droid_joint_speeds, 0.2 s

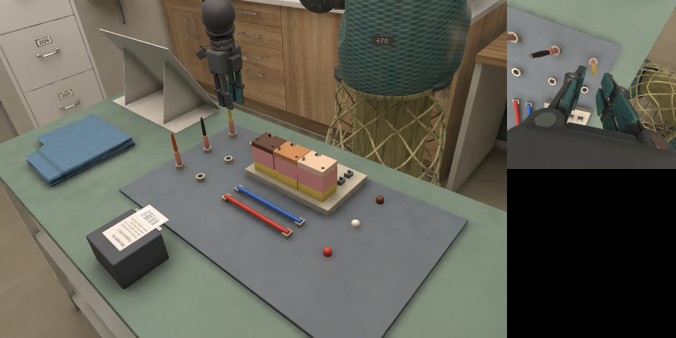R joints 162 31 -4 137 -56 -35 -37, 489 -345 141, 0 0 -100, -96 29 0, 29. Torso joints 648. Base. Camera 1342 215 618, -70 -42 -58, -45 89 -10

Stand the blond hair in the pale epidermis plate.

[-0.23, -0.09, -0.04, 0.00, -0.15, 0.26, 0.12, 0.74, 0.000, 0.000, 0.000, 0.00]
